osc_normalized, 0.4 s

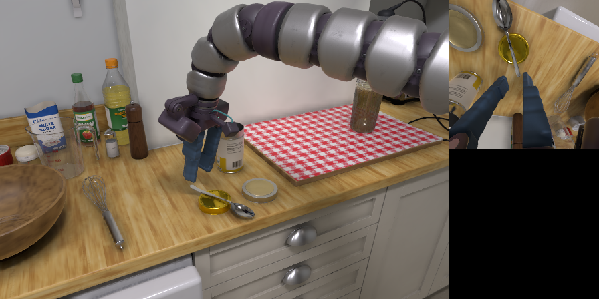R 781 -210 72, 21 -3 -98, 28 96 4, 40. Camera 467 406 493, 31 -83 -46, -94 -34 -1

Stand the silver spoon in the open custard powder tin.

[-0.003, -0.038, -0.247, -0.006, -0.012, 0.015, 0.30]
